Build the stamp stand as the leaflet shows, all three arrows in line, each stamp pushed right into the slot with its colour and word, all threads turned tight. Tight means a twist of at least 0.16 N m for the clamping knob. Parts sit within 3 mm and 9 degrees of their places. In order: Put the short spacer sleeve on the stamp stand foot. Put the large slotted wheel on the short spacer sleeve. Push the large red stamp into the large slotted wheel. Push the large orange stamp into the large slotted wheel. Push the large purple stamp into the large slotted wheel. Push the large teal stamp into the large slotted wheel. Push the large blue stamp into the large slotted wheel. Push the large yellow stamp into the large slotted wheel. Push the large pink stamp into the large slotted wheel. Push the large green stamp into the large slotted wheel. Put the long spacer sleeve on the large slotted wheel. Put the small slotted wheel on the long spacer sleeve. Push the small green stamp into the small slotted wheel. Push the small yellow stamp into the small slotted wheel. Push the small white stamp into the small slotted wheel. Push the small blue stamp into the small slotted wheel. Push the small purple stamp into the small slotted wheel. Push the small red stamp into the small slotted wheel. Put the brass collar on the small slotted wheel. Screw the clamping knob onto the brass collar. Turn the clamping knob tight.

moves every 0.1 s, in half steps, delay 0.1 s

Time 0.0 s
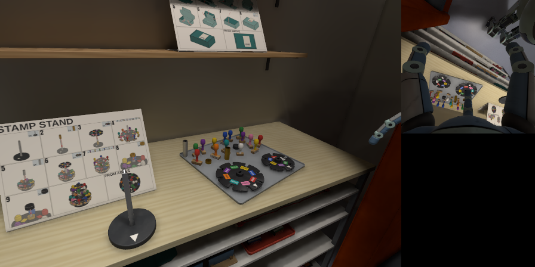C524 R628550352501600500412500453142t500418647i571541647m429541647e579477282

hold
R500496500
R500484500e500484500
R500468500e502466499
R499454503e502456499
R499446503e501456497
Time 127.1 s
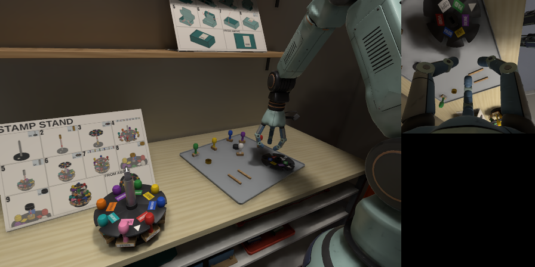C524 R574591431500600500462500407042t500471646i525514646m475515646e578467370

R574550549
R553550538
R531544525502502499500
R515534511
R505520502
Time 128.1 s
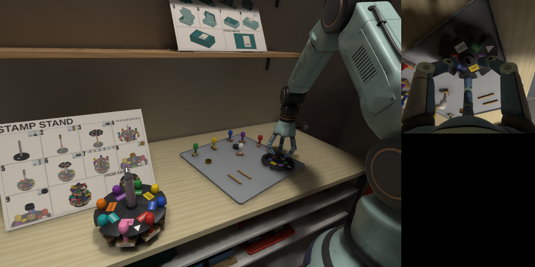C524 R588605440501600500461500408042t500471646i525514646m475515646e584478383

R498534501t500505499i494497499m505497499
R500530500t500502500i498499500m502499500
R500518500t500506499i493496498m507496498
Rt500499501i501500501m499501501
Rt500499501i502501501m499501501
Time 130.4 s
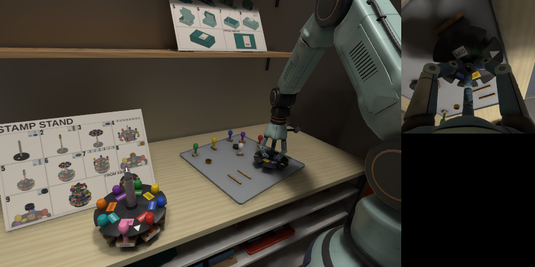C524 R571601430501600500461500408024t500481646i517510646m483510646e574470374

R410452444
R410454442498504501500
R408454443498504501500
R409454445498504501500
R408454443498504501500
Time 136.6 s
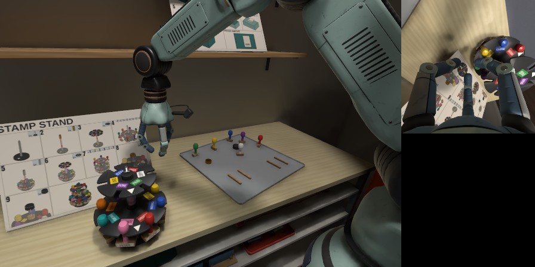C524 R470573387501600500448500415034t500475647i522512646m478512647e536471348

R543540603m499501500
R541540604
R540538607503498501500
R540534607
R541532609
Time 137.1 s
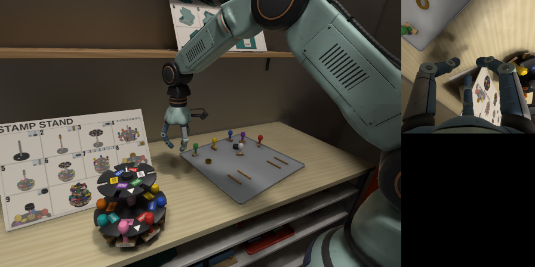C524 R482583417500600499450499414036t500474647i523513646m477513647e537480364

R538532607
R537534610500498500500
R536534606
R531532593
R527528577503500501500
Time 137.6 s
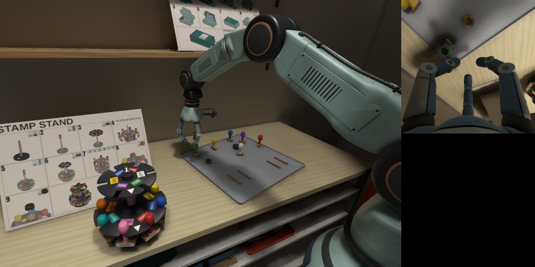C524 R492592445500600498450499413036t500474647i523513646m477513647e539498381

R519524555
R511520534
R506512515
hold
hold
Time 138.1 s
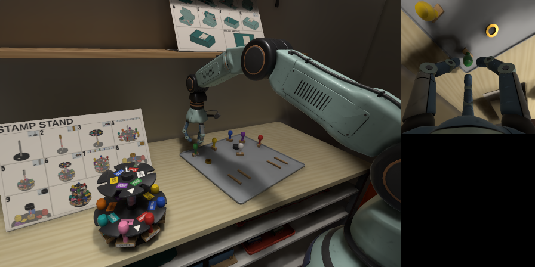C524 R495597454500600499450499413036t500474647i523513646m477513647e540505386

hold
hold
R498516501500498500500i499500500
R496530501t500501500m501500500
R496534501t500504498i495497498m505497498
R498528501t500501500i499500500m501499500
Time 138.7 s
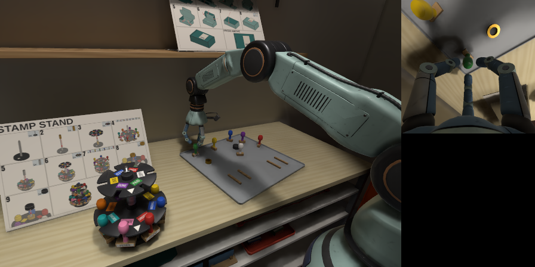C524 R495601454500600499451499413035t500475647i522513646m478513647e539508386

R500518500t500504499i495497498m505497498
R500506500t500508497i491494496m510494496
Rt500501500i499499500m502499500
Rt500501501i503502502m497502502
Ri499500500m501500500
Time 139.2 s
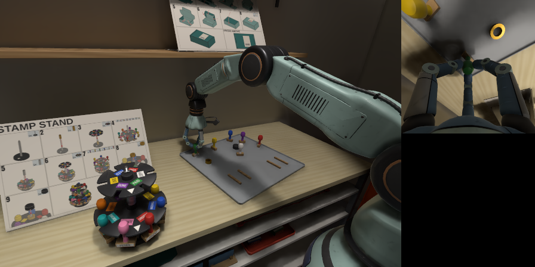C524 R495604454500600499451499413023t500479645i517509645m484509645e539509387

R500500500499500498500t500506498i491495497m508495497
Rt500510495i486492493m514492493
Rt500500501i502501501m499501501
Rt500504499i497498499m504499499
Rt500508497i491495496m509495496
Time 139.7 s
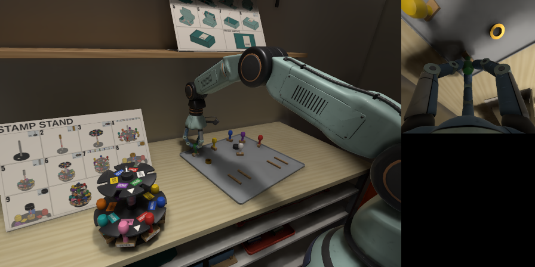C524 R495604454501600499451500413021t500481646i516509645m484509645e539510387

Rt500510495i488493493m512493493
Rt500510495i487493493m512492493
Rt500510496i488493494m512493494
hold
hold
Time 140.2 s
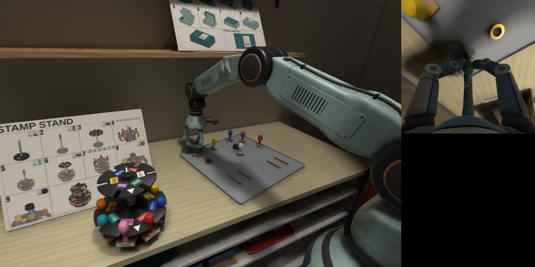C524 R495604454501600499451500413019t500483645i515509645m485509645e539510387

R500488489
R498476473
R495462448
R493454426
R493446407500498500500
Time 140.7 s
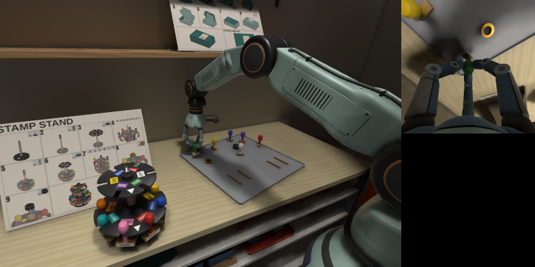C524 R494598446500600499451500413019t500483646i516509645m486509645e539496380

R493444398500496500500
R491444392500494500500
R491446390497492499500
R491448390497492499500
R489448391497492499500
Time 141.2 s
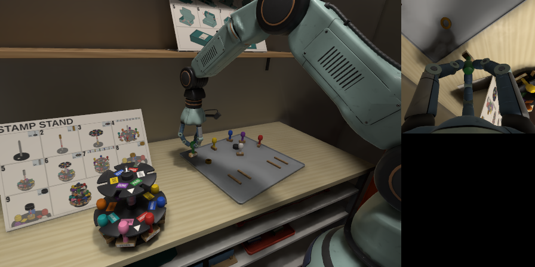C524 R492583417500600500456500410019t500483646i516509645m486509645e543474361

R489450391497490499500
R488450389497490499500
R486452390497492499500
R484456390497492499500
R481460387497490499500
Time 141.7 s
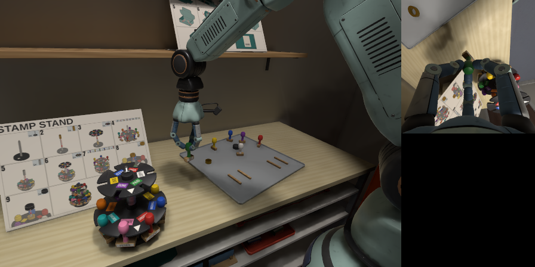C524 R489570387500600500463500407019t500483646i516509645m486509645e549460343

R478464386498490501500
R474472386498492501500
R467480384497492499500
R455500393497492499500
R449516404497494499500
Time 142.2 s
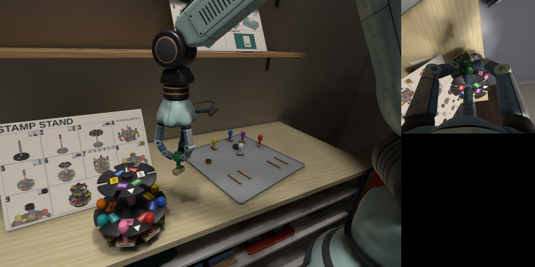C524 R482562356501600500471500404019t500483646i516509645m486509645e551456330

R450528429
R455534455498498501500
R465532481
R477526496
R487514500
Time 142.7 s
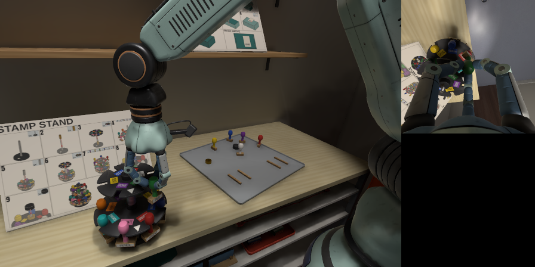C524 R470570342501600499474500404019t500483646i516509645m486509645e541461328

hold
hold
hold
R497498503501496504500
R494498507504492505500
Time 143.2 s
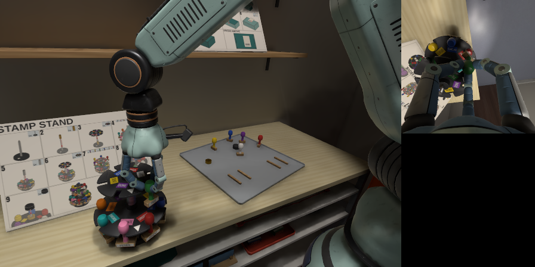C524 R469571342499600500475500403019t500483646i516509645m486509645e541461329

R487498511504494505500
R480500514
R478504515500498500500
R483504513t500507497i490495496m509495496
R492502507t500502499i497498499m503498499
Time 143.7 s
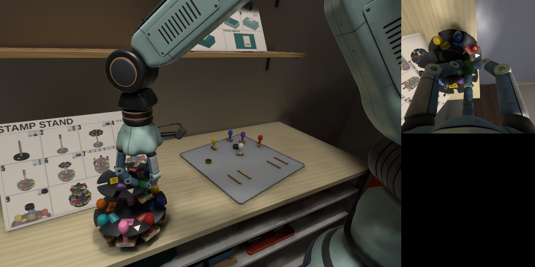C524 R464571345498600501478500402019t500483646i516509645m485509645e538463330

Rt500499500i501500500m499500500
Rt500497500i503501500m497501500
Rt500495500i504502500m496502500
hold
Rt500496500m497502500
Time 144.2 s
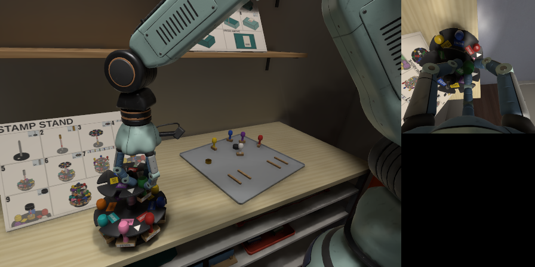C524 R464572346498600501478500402028t500477646i519511645m482511646e538463330

Ri502501500m497502500
Ri502501501m497502501
Rt500499501i502501501
hold
hold
Rt500499500
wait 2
R501486504
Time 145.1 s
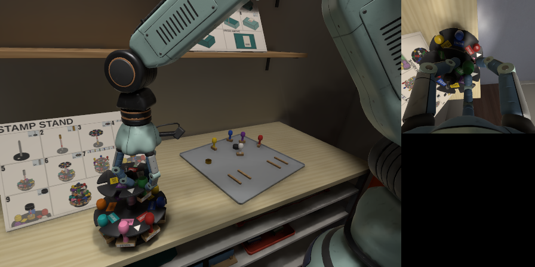C524 R464571346498600501478500402035t500474647i522512646m478513646e538463330

R505472513500502500500
R515466535500506500500
R526468557500508500500
R536480583500514500500
R544498601500518500500
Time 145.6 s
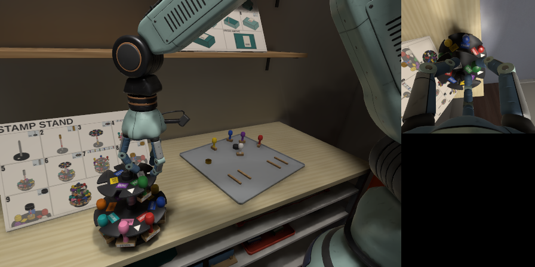C524 R468564355498600501473500404035t500474647i522512646m478513647e544461333

R547526602499522498500
R545548596499524498500
R542562593502526499500
R541564591502526499500
R542560595502528499500
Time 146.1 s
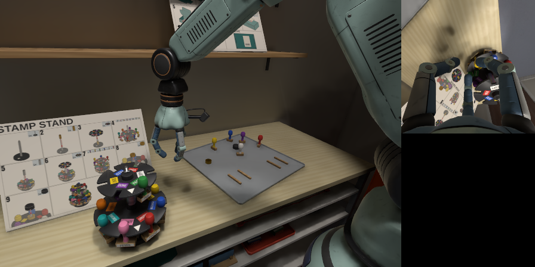C524 R481575382499600500452500412035t500474647i522512646m478513647e543465346

R544550599502530499500
R545542603500530500500
R544532605500530500500
R545526609501530497500
R545522609501530497500
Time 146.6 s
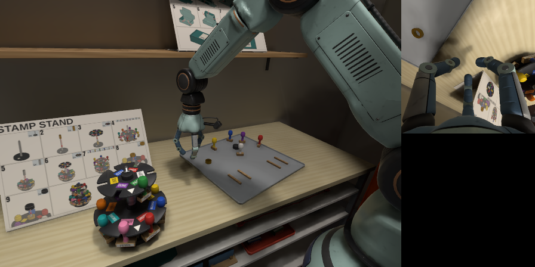C524 R493587411499600500430499429035t500474647i522512646m478513647e543474362

R545520609502530499500
R545516607502528499500
R546514611500526500500
R544514610500524500500
R544514612502524499500
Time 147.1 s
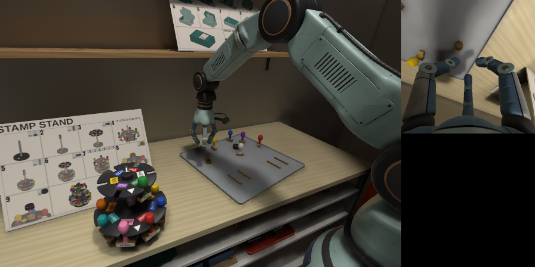C524 R506592441500600499413500450035t500474647i522512646m478513647e546488379

R544514610502522499500
R539512597502516499500
R532512580502512499500
R524512557502510499500
R514512537
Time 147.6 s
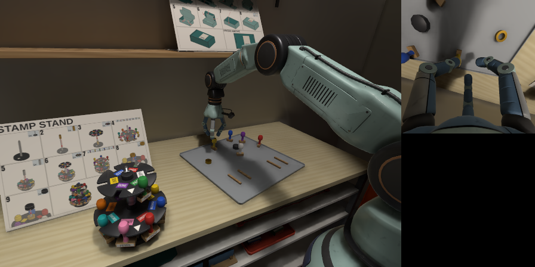C524 R517595467501600499406501466035t500474647i522512646m478513647e550508393

R504508518
R502504506
hold
hold
hold
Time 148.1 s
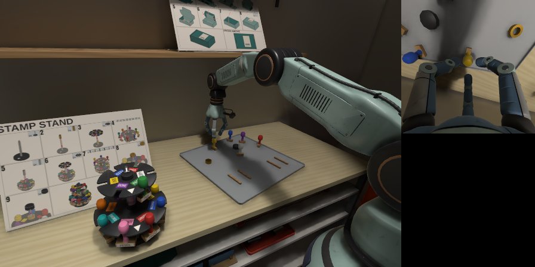C524 R518597471501600500406501467035t500474647i522512646m478513647e551510394

R500514500501502502500t500501500
R500530500499502503500i499500500m501500500
R501536502t500505498i495497498m505497498
R499530503t500501500i499500500m500499500
R500516500t500504499i495497498m505497498
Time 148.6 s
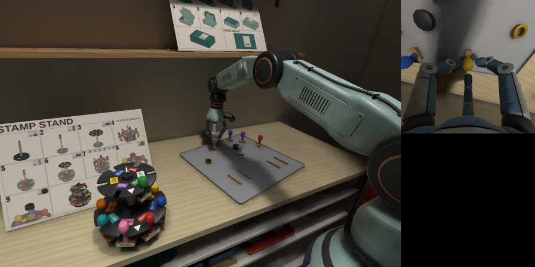C524 R518603471500600499405500468030t500477646i520511646m480512646e551514395

Rt500498501i501501501m499501501
R500500500t500499501m499501501
Rt500503500i498499501m502499501
Rt500505500
Rt500505500i496498500m504498500
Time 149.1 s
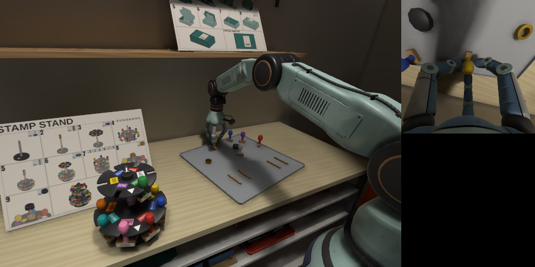C524 R518604471500600500405500468027t500478646i519511646m481511647e551514395

Rt500504500i496498500m504498500
Rt500501499i498499499m502499499
Rt500505497i492495496m508495496
Rt500510495i487492493m513492493
Rt500511495i486492492m514492492
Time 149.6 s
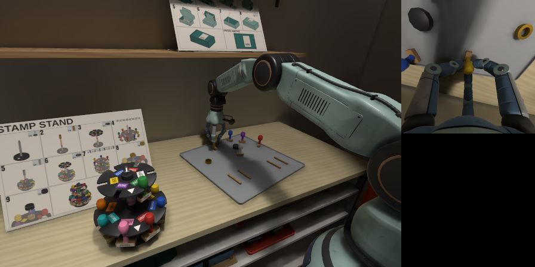C524 R518604471500600500405500468020t500482646i515509646m485509646e551514395

Ri487493493
Rm513493493
hold
hold
R492490490
R483482477500502500500
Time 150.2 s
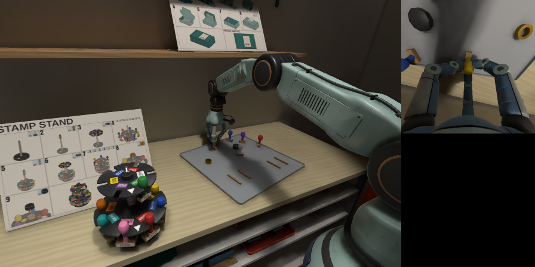C524 R518604471500600500405500468019t500482646i515508646m485508646e550513395

R475476462500508500500
R467472453500516500500
R452466435500528500500
R441460418498540501500
R434456410497550499500
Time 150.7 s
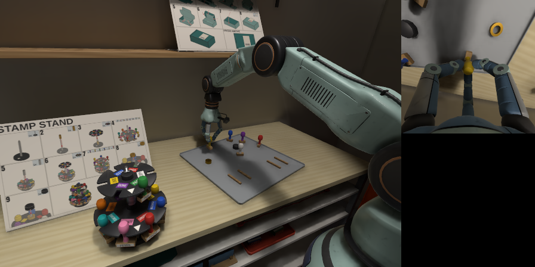C524 R508596457499600500401499484019t500482646i515508646m485508646e546498385

R433458408497558499500
R434460410497564499500
R434458411497568499500
R433458408498572501500
R434460410498574501500
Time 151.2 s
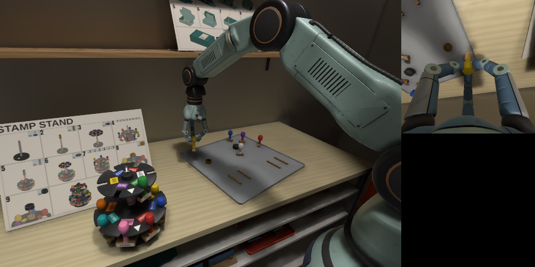C524 R489584432500600500409500541019t500482646i515508646m485508646e539484370

R435458413497576499500
R436460415497576499500
R436458415497578499500
R435458418497578499500
R436456422498578501500
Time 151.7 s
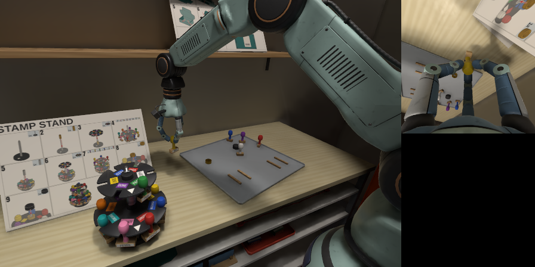C524 R471573408500600500460500592019t500482646i515508646m485508646e534478357

R436456422498578501500
R436454422498578501500
R434454420497580499500
R431454419497578499500
R430458415498578501500
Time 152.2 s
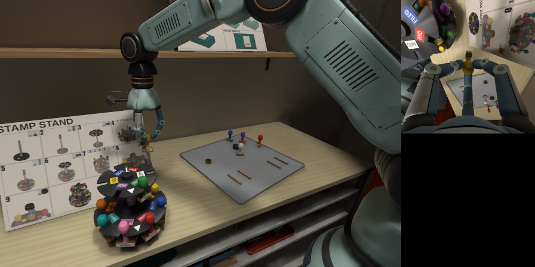C524 R453560386500600499532501595019t500482646i515508646m485508646e527477346

R432468410498574501500
R434480405497572499500
R437496400497568499500
R444514397500562500500
R459534402500556500500
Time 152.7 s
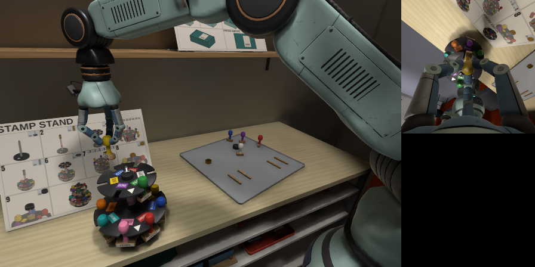C524 R435555360499600499584501553019t500482646i515508646m485508646e518483335

R474550414498550501500
R497558448498538501500
R516554479500526500500
R520540497500516500500
R517528504498510501500
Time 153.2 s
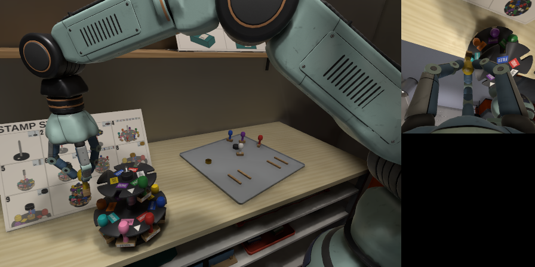C524 R432568344499600500598501519019t500482646i515508646m485508646e516483330

R510514505
hold
R500500500
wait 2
Ri487492493
R500500500502500499500
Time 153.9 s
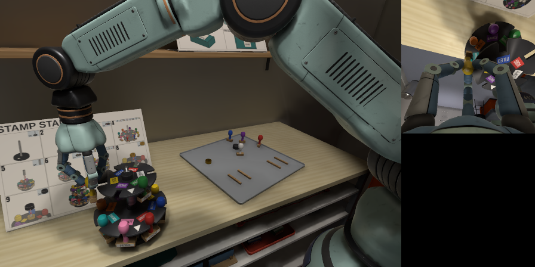C524 R434571345499600499599502516019t500482646i515508646m485508646e517483330

R504498500503500497500
R510498503505500496500
R518500508503500497500
R524502512501500497500
R523502510
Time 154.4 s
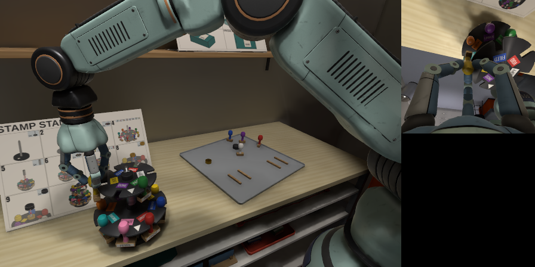C524 R437571346501600501599499516019t500482646i515508646m485508646e518481330

R518504508t500507497i490494495m509494495
Rt500502499i497498498m503498498
Rt500499500i501501500m499501500
Rt500497500i503502500m498502500
Rt500495500i504502500m496502500
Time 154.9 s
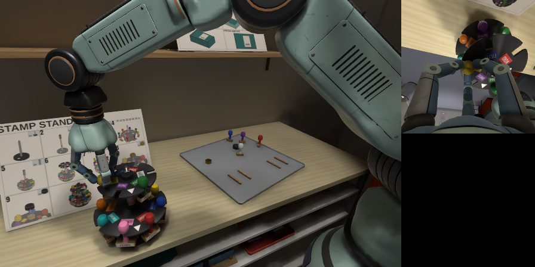C524 R440572347501600502599498516022t500481646i517509646m484509646e519479331

Rt500494500i506503500m494503500
Ri504503501
Rt500498501m497502501
hold
hold
